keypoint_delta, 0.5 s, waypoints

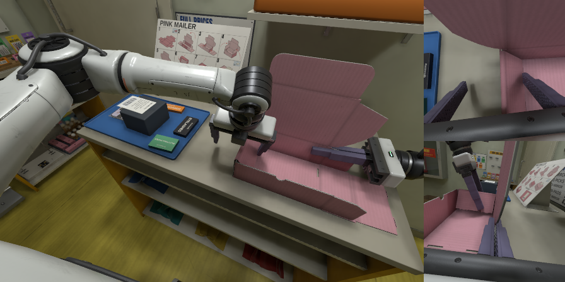R 297 361 327, -90 16 40, 41 0 91, 3. L 79 375 358, 6 91 41, 95 8 -31, 124. Base. Head 16 45. Camera 1217, 0 71 71, 100 0 0

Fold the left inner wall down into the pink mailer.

R500499500502503504498503495 L500510489454486516610510480 E499500
